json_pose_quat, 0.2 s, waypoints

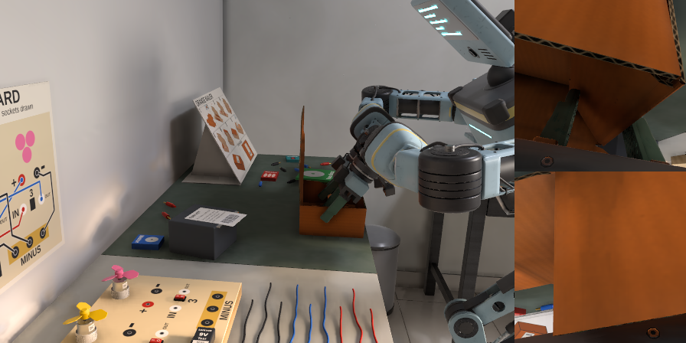R 552 -78 810, 66 0 -75, -1 100 0, 3. L 545 130 833, 59 -2 -81, -1 100 -4, 43. Base. Camera 575 1238 1232, 12 -96 -26, -99 -13 1
{"right": {"position": [0.552, -0.078, 0.810], "rotation": [0.353, -0.003, 0.936, 0.000], "gripper": 0.003}, "left": {"position": [0.545, 0.130, 0.833], "rotation": [0.309, -0.010, 0.951, -0.016], "gripper": 0.043}, "base": [0.000, 0.000, 0.000]}

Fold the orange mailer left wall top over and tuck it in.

{"right": {"position": [0.552, -0.078, 0.807], "rotation": [0.357, -0.005, 0.934, 0.001], "gripper": 0.000}, "left": {"position": [0.546, 0.134, 0.813], "rotation": [0.284, 0.000, 0.958, 0.026], "gripper": 0.038}}
